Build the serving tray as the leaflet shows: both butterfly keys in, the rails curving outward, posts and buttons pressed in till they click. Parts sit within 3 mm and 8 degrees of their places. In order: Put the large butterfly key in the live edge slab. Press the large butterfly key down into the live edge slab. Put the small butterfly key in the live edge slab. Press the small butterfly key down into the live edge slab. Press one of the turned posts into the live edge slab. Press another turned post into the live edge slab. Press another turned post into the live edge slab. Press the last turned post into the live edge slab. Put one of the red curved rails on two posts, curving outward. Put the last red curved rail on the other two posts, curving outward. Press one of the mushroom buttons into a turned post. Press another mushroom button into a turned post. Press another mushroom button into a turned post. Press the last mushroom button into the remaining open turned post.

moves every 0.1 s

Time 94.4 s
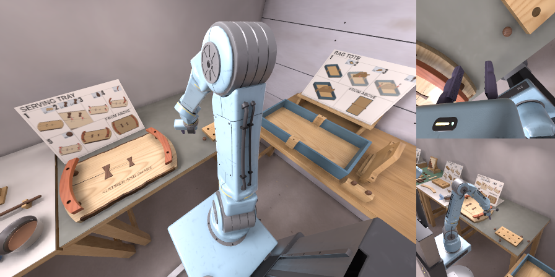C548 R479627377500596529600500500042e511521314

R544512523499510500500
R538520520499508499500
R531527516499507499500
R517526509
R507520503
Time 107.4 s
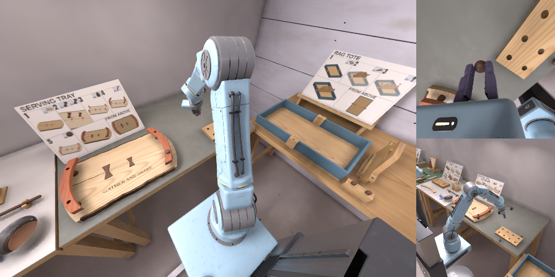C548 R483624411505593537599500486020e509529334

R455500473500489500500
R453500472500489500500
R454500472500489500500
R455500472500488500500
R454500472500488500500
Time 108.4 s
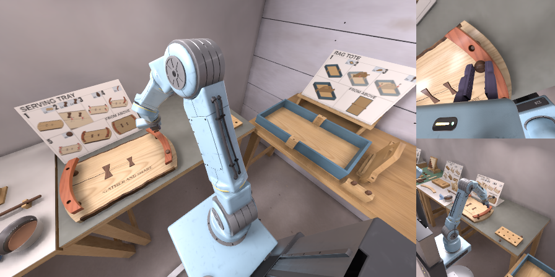C548 R432624380489593536595500530020e492528325

R454500472500489501500
R452500471500488501500
R454500472500489500500
R454500472500490500500
R455501472500490500500
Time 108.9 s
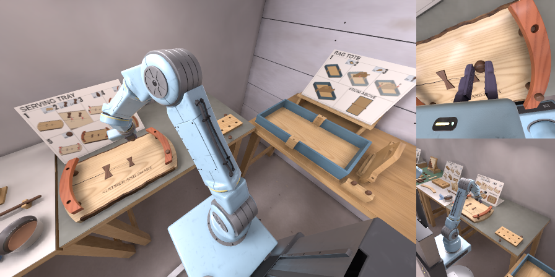C548 R406624364482593533587500549020e481532324

R454500471500490500500
R454500472500490500500
R455500472500491500500
R454501471500491501500
R453501471500491501500
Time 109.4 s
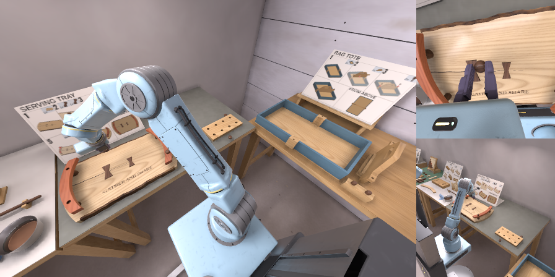C548 R381624349476593529577500564020e466540323

R454500472500491500500
R454501471500492500500
R453502471500493501500
R456503473500493501500
R461505475500494500500
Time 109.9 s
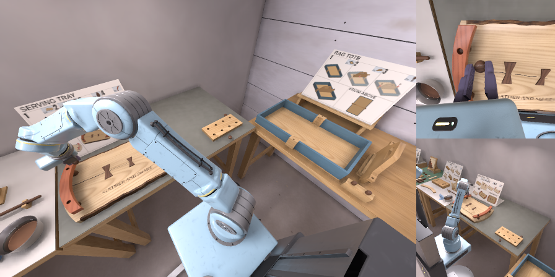C548 R356625333472593525567500574020e449552319

R471508482501496500500
R481510489501497500500
R492506495
hold
hold
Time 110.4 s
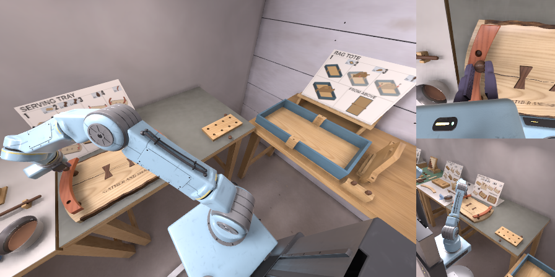C548 R349628329472593525565499576020e442559315

R500500501
R499500501
R494501504499500500500
R489503507
R489505507
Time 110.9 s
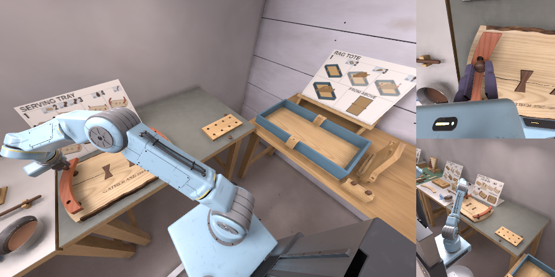C548 R346629331472593524565500576020e440562316

R493506504
R497506502500500501500
R499506501
R500505500
R500508500
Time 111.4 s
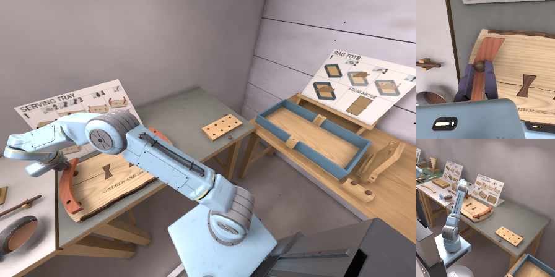C548 R344631332471593524565501576020e438565317

R500511500
R500510500
hold
hold
R500505501
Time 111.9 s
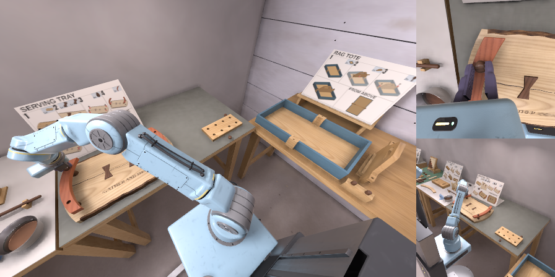C548 R344633332470592524565501576020e438565317

R500501501500500498514
R500500501500500499508
hold
hold
hold
hold
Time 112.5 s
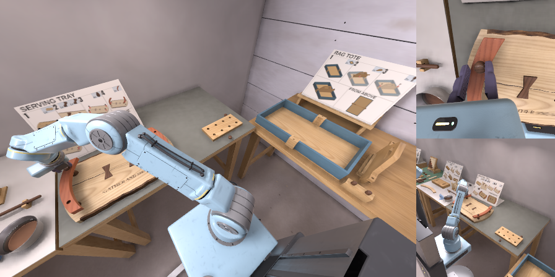C548 R345632332471593524565501576029e438565317

R501497501500500499500
R502494502
R506488503
R512483504501501500500
R526483508500502499500
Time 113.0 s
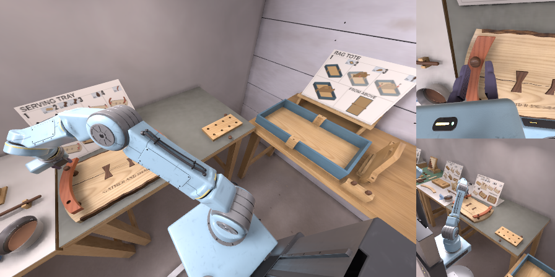C548 R348627333472593525565500576029e441561317

R541487512499502499500
R550491515499503499500
R553494515499503499504
R551498515499504499500
R552500516499505499500
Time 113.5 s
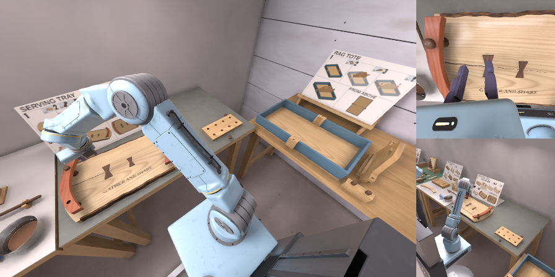C548 R376623342475593525570500572033e461543321

R552500516499505499500
R552499515499505498500
R551499515499505498500
R552500515498506499500
R552500516498507499503
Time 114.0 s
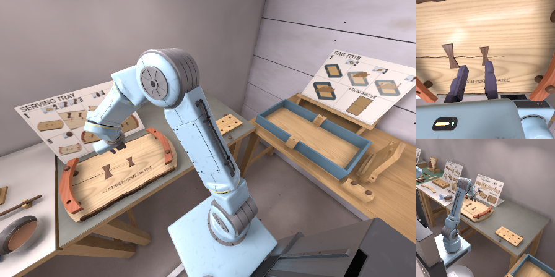C548 R402623349478594525576500565033e480531321

R551500515499507499500
R553500515499508499497
R553499516499508499500
R551499516499508499500
R551500515499509499500
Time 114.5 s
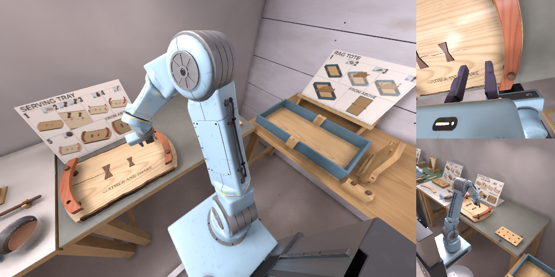C548 R434623359484595526586500552032e497524316

R551500515499510499500
R551500515499511499500
R551500515499512499505
R552500515499512499500
R551500515498512499500
